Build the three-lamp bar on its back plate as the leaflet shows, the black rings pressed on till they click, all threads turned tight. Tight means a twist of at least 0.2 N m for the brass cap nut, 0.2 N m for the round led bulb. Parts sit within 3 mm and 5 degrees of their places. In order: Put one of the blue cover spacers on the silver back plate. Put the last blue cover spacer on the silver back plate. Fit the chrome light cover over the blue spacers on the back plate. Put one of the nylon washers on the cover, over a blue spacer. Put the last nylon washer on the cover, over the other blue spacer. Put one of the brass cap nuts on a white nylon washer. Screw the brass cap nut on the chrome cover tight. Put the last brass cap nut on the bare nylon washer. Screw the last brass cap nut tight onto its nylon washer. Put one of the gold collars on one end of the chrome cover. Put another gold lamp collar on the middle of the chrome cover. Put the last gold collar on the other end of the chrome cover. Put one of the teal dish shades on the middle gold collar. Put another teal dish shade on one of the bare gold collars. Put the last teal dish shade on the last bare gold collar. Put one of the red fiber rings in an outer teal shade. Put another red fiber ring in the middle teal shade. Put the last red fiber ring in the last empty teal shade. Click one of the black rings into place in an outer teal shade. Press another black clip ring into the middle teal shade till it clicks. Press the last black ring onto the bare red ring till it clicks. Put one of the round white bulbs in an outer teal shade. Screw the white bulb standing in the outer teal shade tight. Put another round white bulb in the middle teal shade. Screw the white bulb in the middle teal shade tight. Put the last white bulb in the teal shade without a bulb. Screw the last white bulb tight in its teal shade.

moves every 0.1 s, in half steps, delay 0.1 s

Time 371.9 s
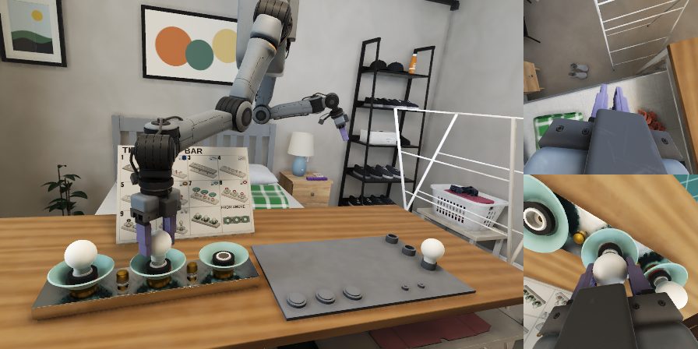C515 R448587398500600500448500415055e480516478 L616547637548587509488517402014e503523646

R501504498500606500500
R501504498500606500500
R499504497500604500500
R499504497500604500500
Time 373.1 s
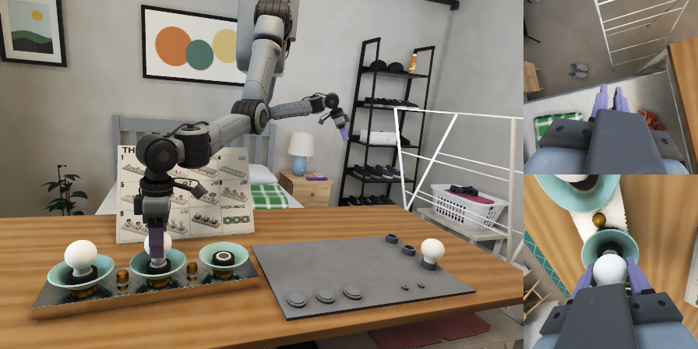C515 R448588399499600501487499599055e492517474 L616547637548587509488517402014e503523646

R497502496498606499500
R497502496497606501500
R497502496497604501500
R497502496497606501500
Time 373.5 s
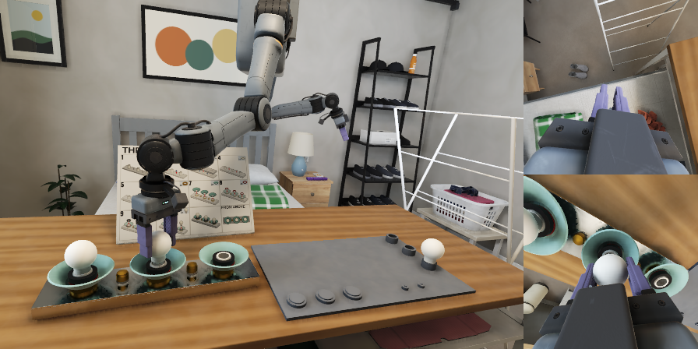C515 R448588399500600501553499585055e494514467 L616547637548587509488517402014e503523646

R496502498499606502500
R495502497499604502500
R495502497499604502500
R496502498499604502500e514474467
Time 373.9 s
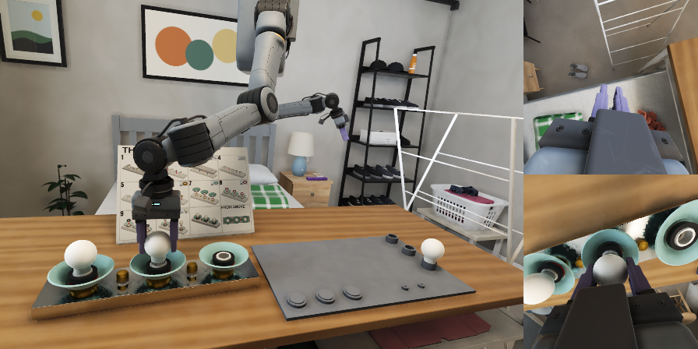C515 R448588399501600501598499522055e498508458 L616547637548587509488517402014e503523646

R496502498499604502500e508486484
R496502498499606502500e502498496
R496500500501606503500e500500500
R496500500501604503500e501498498
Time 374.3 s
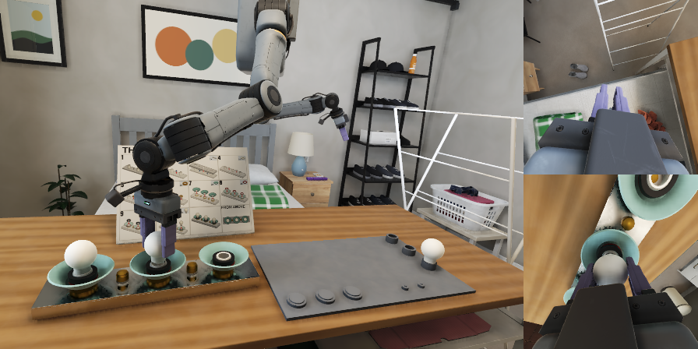C515 R448588398501600500578499438055e499505454 L616547637548587509488517402014e503523646

R496500500499604502500
R496500500499606502500e507480475
R497500501502598501500
R497500501502560501500
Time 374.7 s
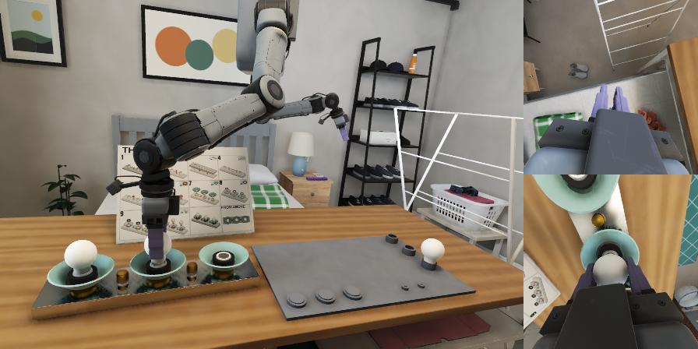C515 R448589398500600499512499401055e501502451 L616547637548587509488517402014e503523646

R497500501500522500500
hold
hold
R497500501502500501509
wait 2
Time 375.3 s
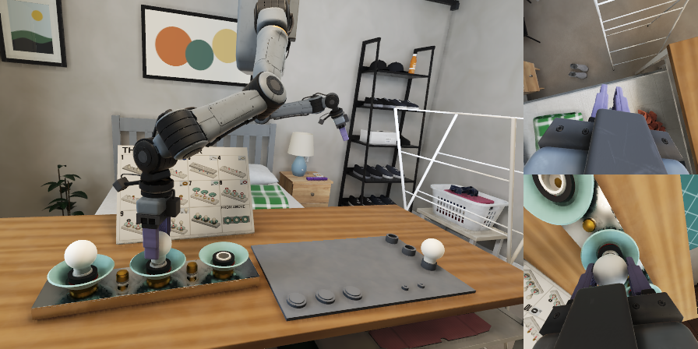C515 R448589398500600500494500400055e501500448 L616547637548587509488517402014e503523646

hold
hold
hold
R501500498500476500500
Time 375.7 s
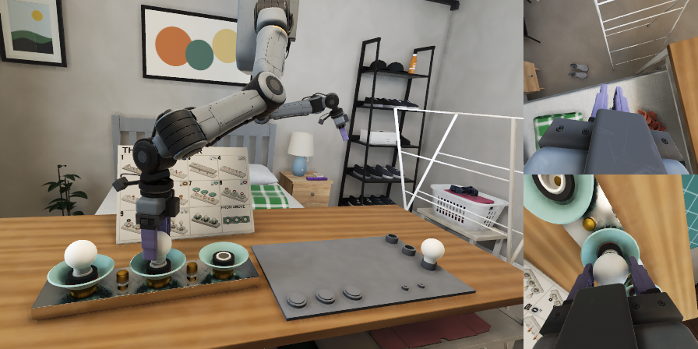C515 R448589398500600500494500400064e501500448 L616547637548587509488517402014e503523646

R501500498500434500500
R502502501500406500500
R501502503500398500500e490530535
R500500500500396500500
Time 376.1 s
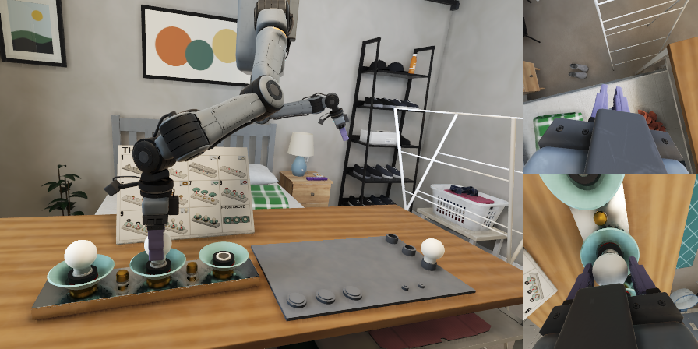C515 R448589398500600500536500407064e500503451 L616547637548587509488517402014e503523646

R500500500500396500500
R500500500499398497500
R500500500499398497500
R500500500500398500500e485528546
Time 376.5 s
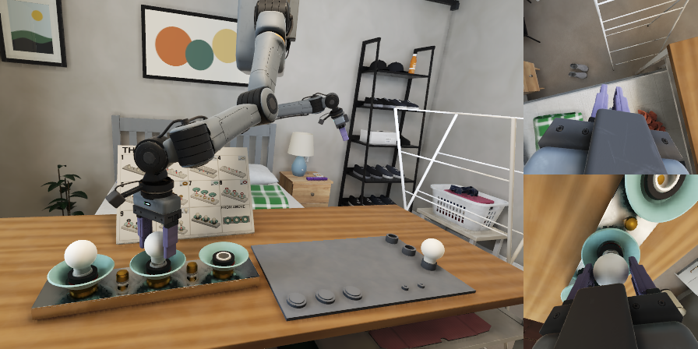C515 R448589398500600500587500451064e497509460 L616547637548587509488517402014e503523646

R500500500500398500500
R499502502498398499500
R498500499498398499500
R500500500498398499500
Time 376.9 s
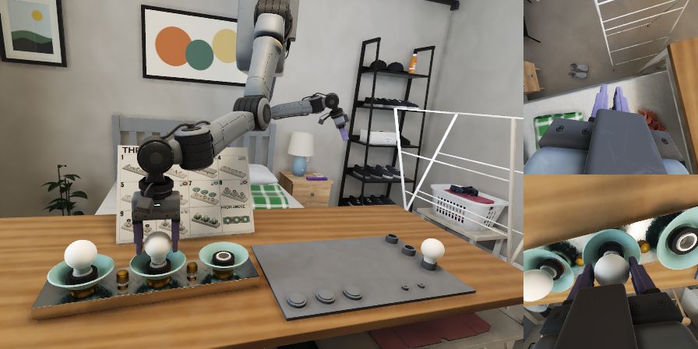C515 R448589398500600501596500528064e494514469 L616547637548587509488517402014e503523646

R498500499498398499500
R500500500500398500500
R501500498500398500500
R500500500501398498500
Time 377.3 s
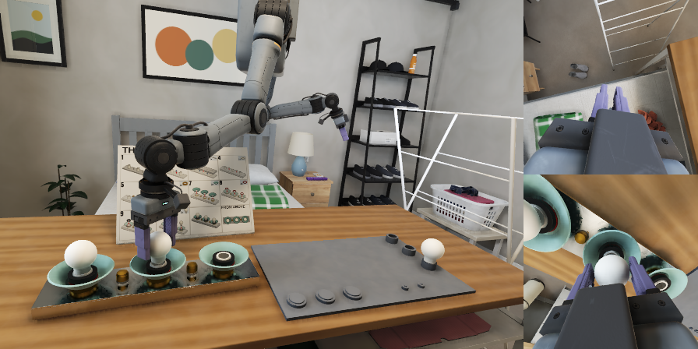C515 R448589398499600500539500592064e491517475 L616547637548587509488517402014e503523646

R500500500501398498500
R500500500498398499500
R500500500498398499500
R498500499500398500500
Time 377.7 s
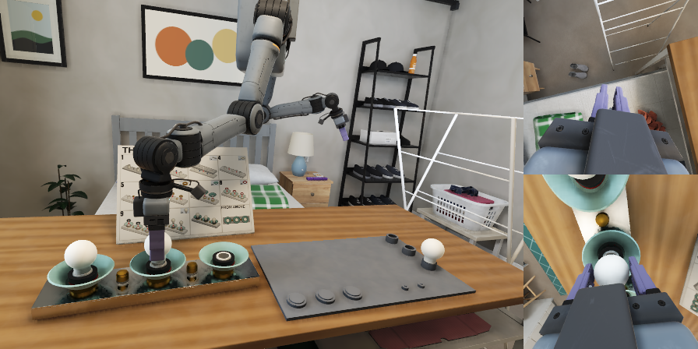C515 R448589398500600500462500593064e489518478 L616547637548587509488517402014e503523646

R498500499500398500500
R500500500501398498500
R500500500501398498500
R501500498500398500500e469490494
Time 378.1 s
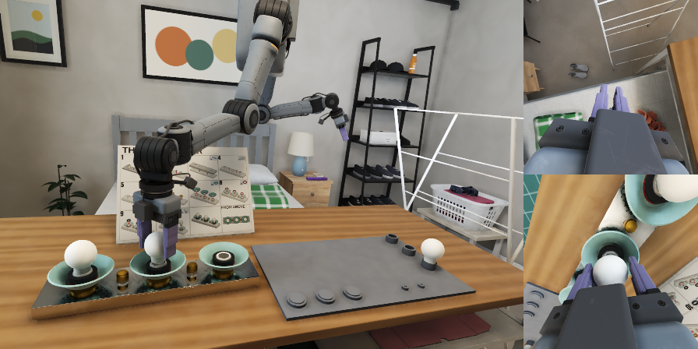C515 R448589398499600500408499538064e485517479 L616547637548587509488517402014e503523646

R500500500500398500500
R500500500501398498500
R500500500501398498500
R500500500498398499500
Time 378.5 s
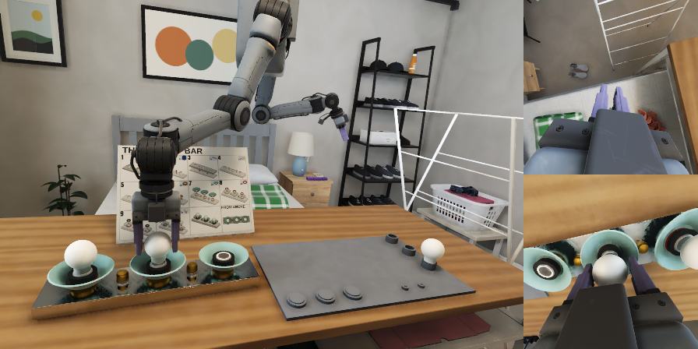C515 R448589398499600500408499461064e478515477 L616547637548587509488517402014e503523646

R500500500498398499500
R500498500501398498500
R501498498503398499500
R500500500500422500500
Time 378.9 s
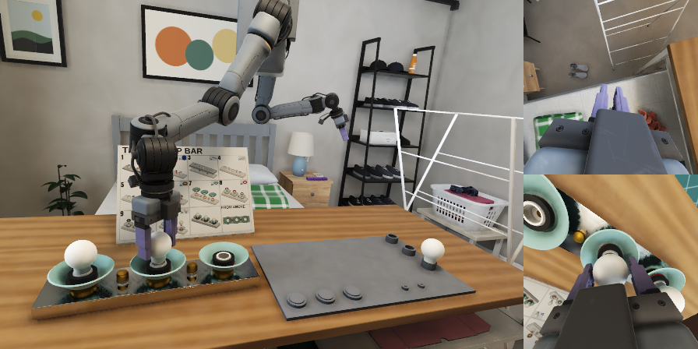C515 R448589398500600499454499411064e469510475 L616547637548587509488517402014e503523646

R499500502500464500500
hold
hold
hold
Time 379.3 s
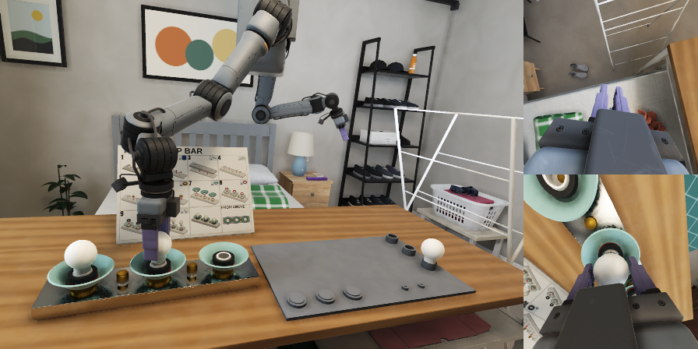C515 R448589398500600500498500400064e464506473 L616547637548587509488517402014e503523646

R500500500500500500489
hold
hold
hold
hold
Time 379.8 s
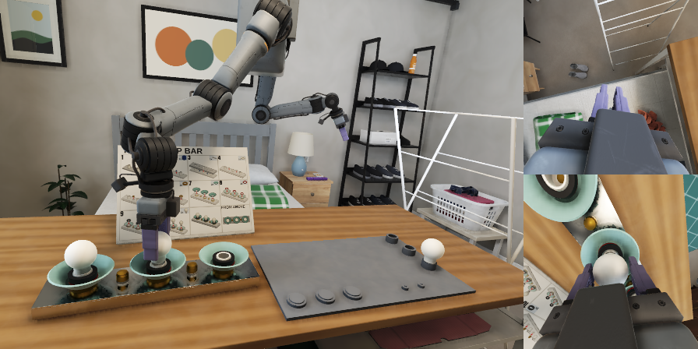C515 R448589398500600500498500400064e464506473 L616547637548587509488517402014e503523646

hold
R500500500500524500500
R500502500500566500497
R500502500498594499500e541528513
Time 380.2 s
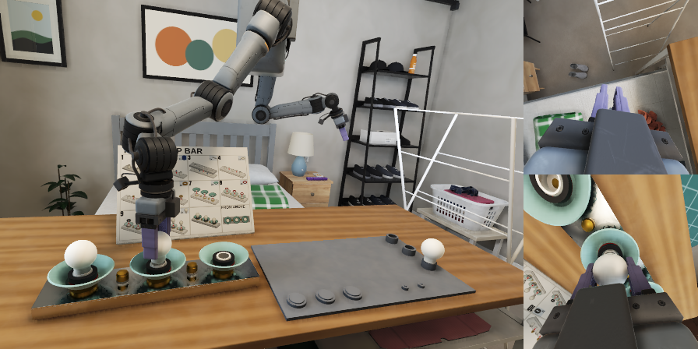C515 R448589398500600500491500400055e465507473 L616547637548587509488517402014e503523646

R501502498498602499500
R501502498500604500500
R501502498500604500500
R501502498500604500500
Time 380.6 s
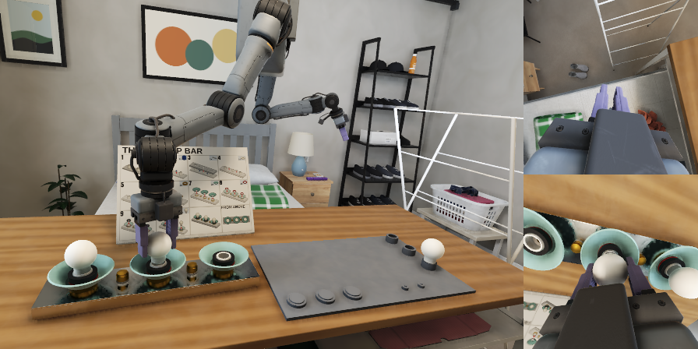C515 R448589399500600500420500441055e474513476 L616547637548587509488517402014e503523646

R501502498500604500500
R500502496498604499500
R500502496498604499500
R500502496498604499500
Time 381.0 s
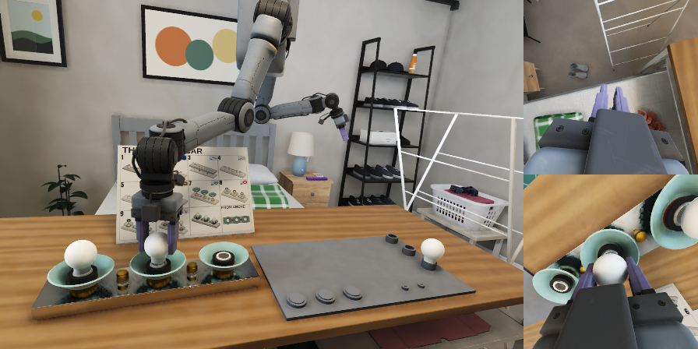C515 R448589399499600500401499515055e481516479 L616547637548587509488517402014e503523646

R500502496498604499500
R498502495498604499500
R497500496498602499500
R497500496498602499500
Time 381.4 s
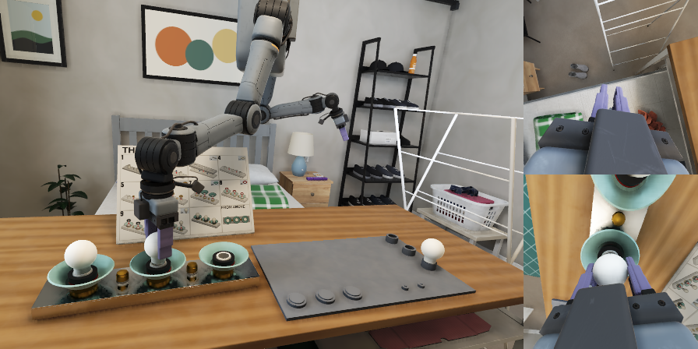C515 R448589399499600501441499581055e487518479 L616547637548587509488517402014e503523646

R497500496498604499500
R497500496498604499500
R495500496497604501500
R495500496497604501500
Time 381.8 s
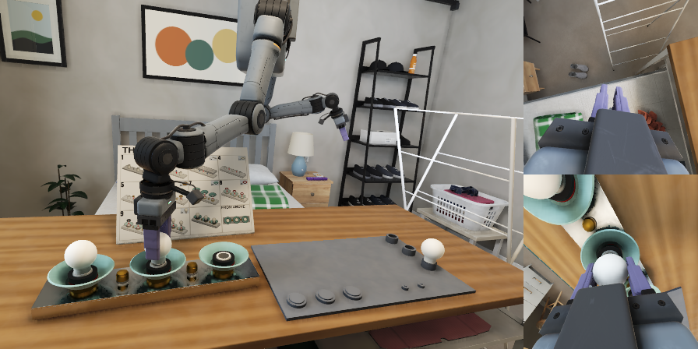C515 R448589399500600501505499600055e490517476 L616547637548587509488517402014e503523646

R495500497497604501500
R495500497499604502500e510492478
R495500497499604502500
R495500497499602502500
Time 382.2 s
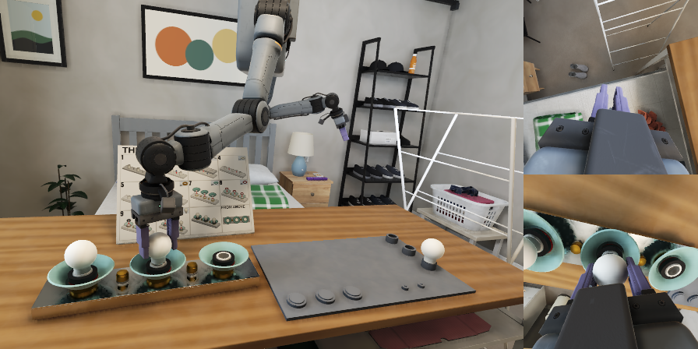C515 R448589398501600501574499567055e493516471 L616547637548587509488517402014e503523646

R495500497499604502500
R496500500499604502500
R496500500499604502500
R496500500501602503500
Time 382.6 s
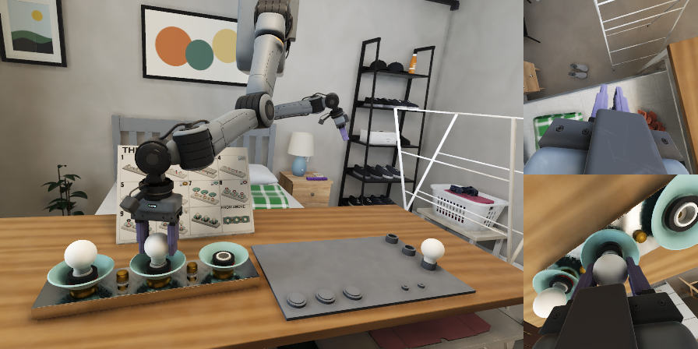C515 R448589398501600500599499485055e496512464 L616547637548587509488517402014e503523646

R496500500501602503500
R496500500501604503500e512474466
R496500500502604501500
R497500501500602500500
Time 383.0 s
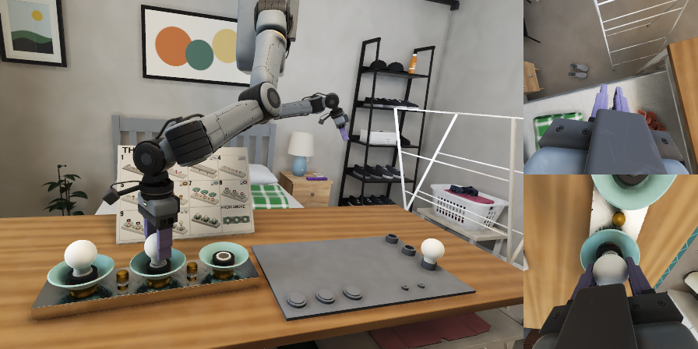C515 R448589398501600500566499425055e499506455 L616547637548587509488517402014e503523646

R497500501499602502500
R497500501502578501500
R498500499502536501500
hold
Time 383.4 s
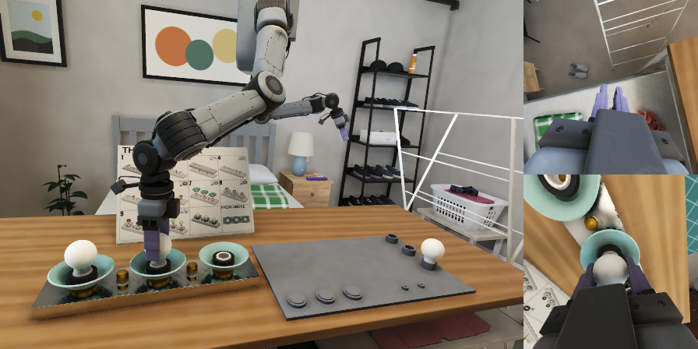C515 R448590398501600500498500400055e501500448 L616547637548587509488517402014e503523646

R498500499500500500500
hold
R500500500500500500509
hold
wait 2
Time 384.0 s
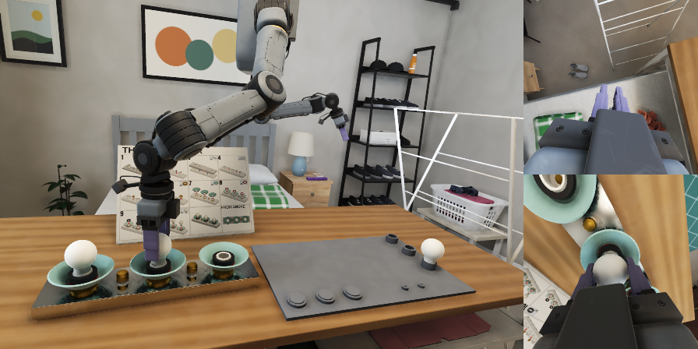C515 R448590398500600500497500400055e501500448 L616547637548587509488517402014e503523646

hold
hold
R500500500500476500500
R500500500500434500500
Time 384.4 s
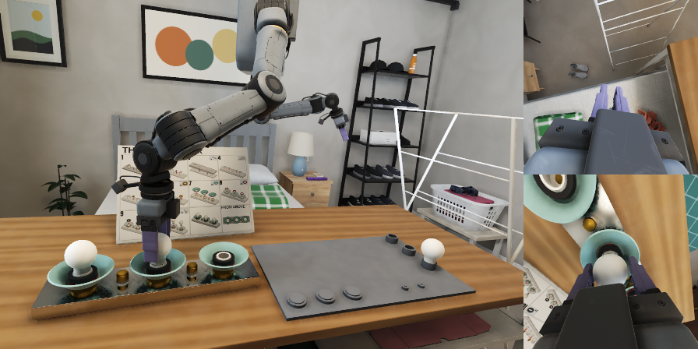C515 R448589398500600500499500400064e501500448 L616547637548587509488517402014e503523646

R497500501500406500500e492528531
R500500500500396500500
R499502502500396500500
R500500500500398500500
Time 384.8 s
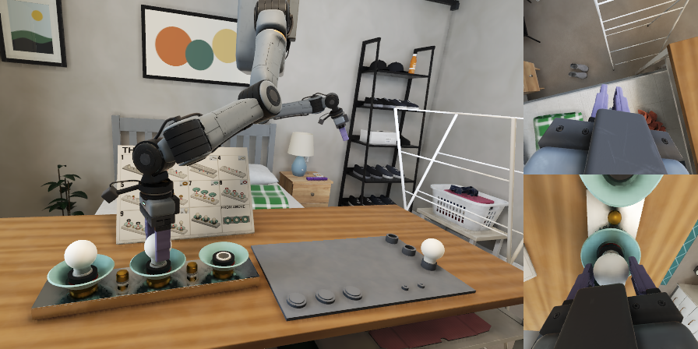C515 R448589398500600500565500424064e499505454 L616547637548587509488517402014e503523646

R500500500500396500500
R500500500498396499500
R500500500498396499500e485528546
R500500500500398500500
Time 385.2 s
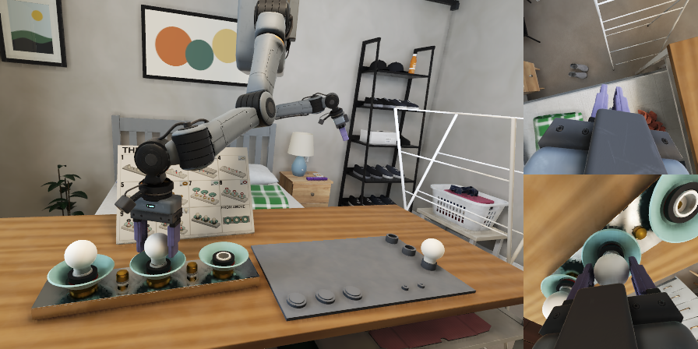C515 R448589398500600500600500493064e497511462 L616547637548587509488517402014e503523646

R500502500500398500500
R498500499498398499500
R500500500499398497500
R500500500501396498500
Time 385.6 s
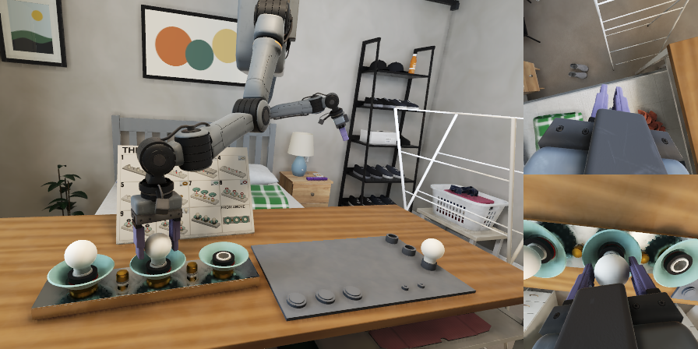C515 R448590398500600500581500558064e493515470 L616547637548587509488517402014e503523646

R500500500500396500500
R500500500498398499500
R500500500498398499500
R498500499498398499500
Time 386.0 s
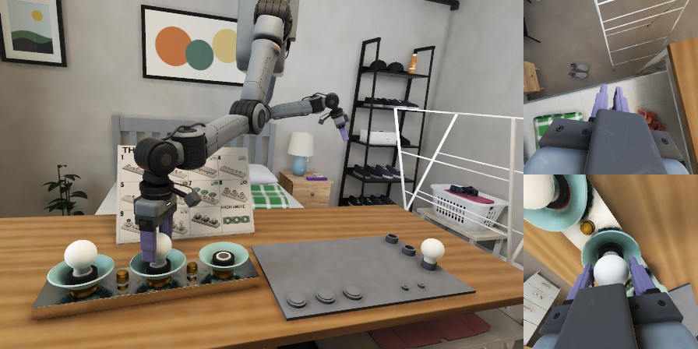C515 R448590398500600500505500600064e491517475 L616547637548587509488517402014e503523646

R500500500500398500500
R500500500500398500500
R500500500501398498500
R500500500501398498500
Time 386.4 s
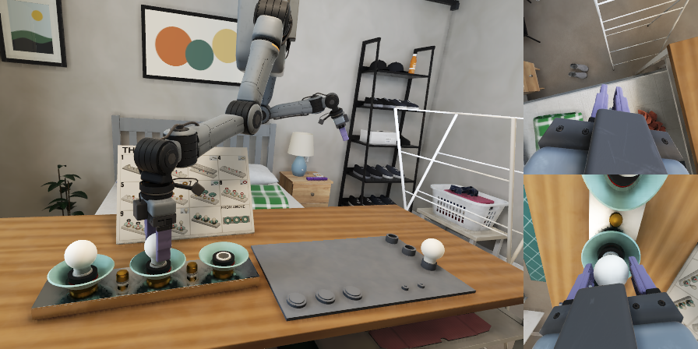C515 R448589398499600500433500574064e487518478 L616547637548587509488517402014e503523646

R500500500500398500500
R500500500500396500500
R500500500501396498500e466488493
R499500497501398498500
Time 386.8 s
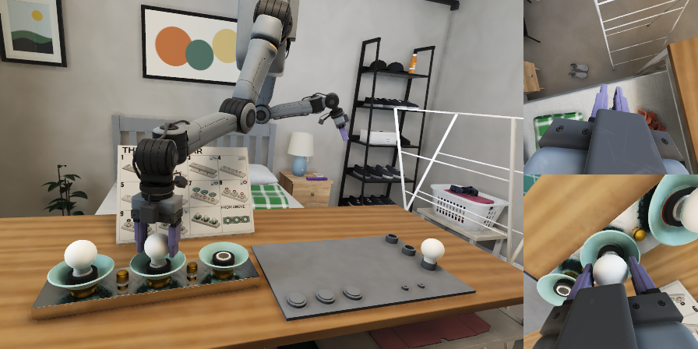C515 R448590398499600500400499503064e483517479 L616547637548587509488517402014e503523646

R499498497500398500500
R502500501498398499500
R499500502501398498500
R498500499501396498500
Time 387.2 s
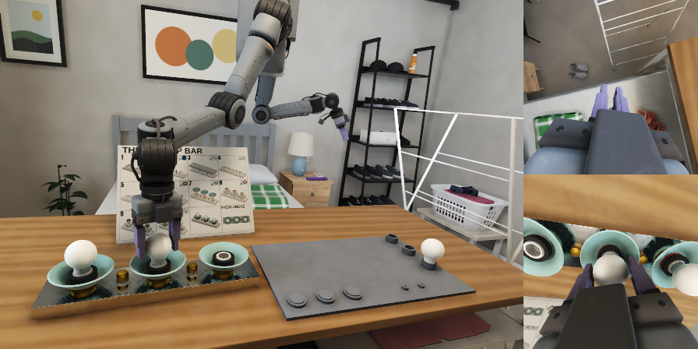C515 R448590398499600500427499432064e475513477 L616547637548587509488517402014e503523646

R500498496501396498500
R502500501500398500500
R502500501500422500500
R499500502501464498500
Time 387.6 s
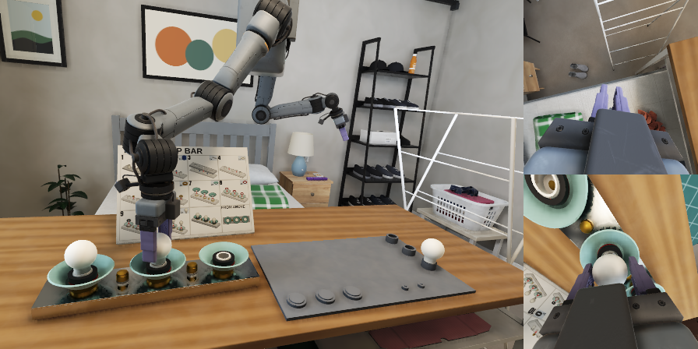C515 R448589398499600500496500400064e465507473 L616547637548587509488517402014e503523646

R500500500501492498500
R500500500
hold
R500500500500502500489
hold
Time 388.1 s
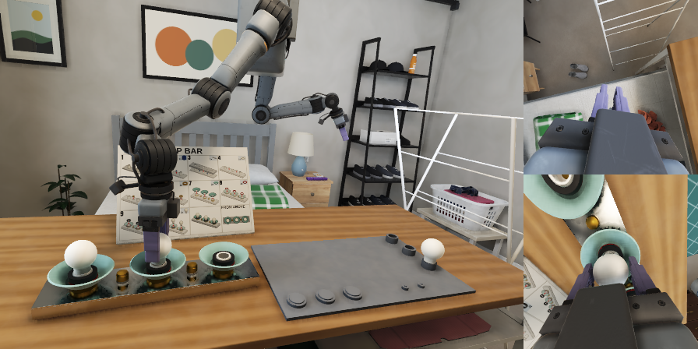C515 R448590398500600500505500400064e463505472 L616547637548587509488517402014e503523646

hold
hold
hold
hold
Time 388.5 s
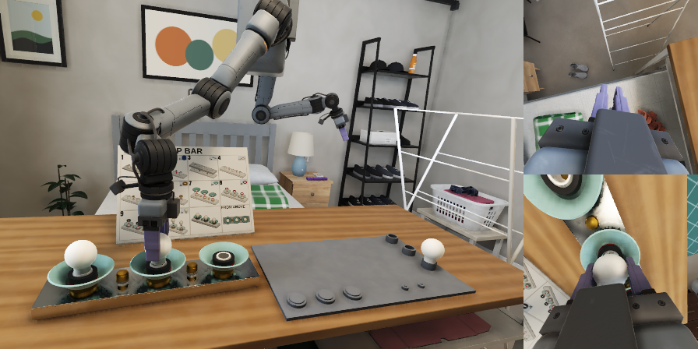C515 R448590398500600500504500400056e463505472 L616547637548587509488517402014e503523646

R500500500500522500500
R500500500500564500497e527522513
R500500500500594500500
R500500500500604500500
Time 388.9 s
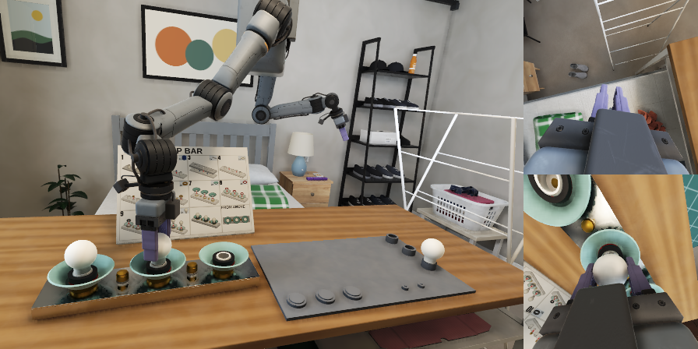C515 R448590398500600500482500402055e466507473 L616547637548587509488517402014e503523646

R501500498499606502500
R501500498500604500500
R501500498498604499500
R499500497500604500500
